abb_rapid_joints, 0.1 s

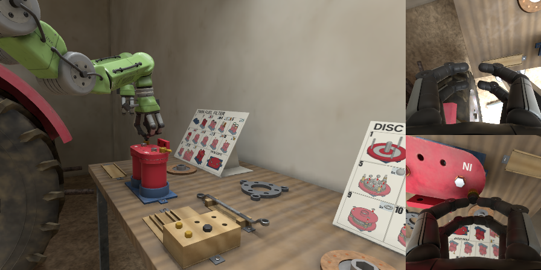R joints -37 20 22 66 133 125 69, 515 114 975, 13 3 -99, -23 97 0, 11, tips 18 -13 131, 18 14 131, -18 6 129, -18 -6 129. L joints 30 16 52 40 52 -137 98, 529 458 1032, 0 0 -100, -24 -97 0, 15, tips 19 15 131, 18 -16 131, -18 -15 131, -18 16 131. Torso joints 838. Base. Camera 195 -734 1109, 54 83 -14, 84 -54 2
T_ROB_R: MoveAbsJ [-37.0,20.2,21.9,65.9,133.0,125.1,69.0], vmax, fine, tool0;
T_ROB_R: g_MoveTo 10.8;
T_ROB_R: Set_thumb [18.3,-13.3,131.2];
T_ROB_R: Set_index [18.4,13.5,131.4];
T_ROB_R: Set_middle [-18.4,5.6,129.4];
T_ROB_R: Set_ring [-18.4,-5.6,128.9];
T_ROB_L: MoveAbsJ [30.1,15.6,51.6,40.0,51.7,-136.9,97.9], vmax, fine, tool0;
T_ROB_L: g_MoveTo 15.0;
T_ROB_L: Set_thumb [18.7,15.5,130.7];
T_ROB_L: Set_index [18.4,-15.5,131.0];
T_ROB_L: Set_middle [-18.4,-15.4,130.6];
T_ROB_L: Set_ring [-18.4,15.7,130.8];
Set_torso [837.8];
Set_base [0.0,0.0,0.0];

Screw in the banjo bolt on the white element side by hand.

T_ROB_R: MoveAbsJ [-37.8,21.9,19.5,66.1,127.3,128.7,96.6], vmax, fine, tool0;
T_ROB_R: g_MoveTo 0.0;
T_ROB_R: Set_thumb [18.4,-5.8,126.8];
T_ROB_R: Set_index [18.4,0.3,123.4];
T_ROB_R: Set_middle [-18.4,-2.1,124.7];
T_ROB_R: Set_ring [-18.4,2.1,124.4];
T_ROB_L: g_MoveTo 15.1;
T_ROB_L: Set_thumb [18.7,15.9,130.7];
T_ROB_L: Set_index [18.4,-15.6,130.9];
T_ROB_L: Set_middle [-18.4,-14.7,130.6];
T_ROB_L: Set_ring [-18.4,15.8,130.8];
Set_base [0.1,-0.1,0.0];
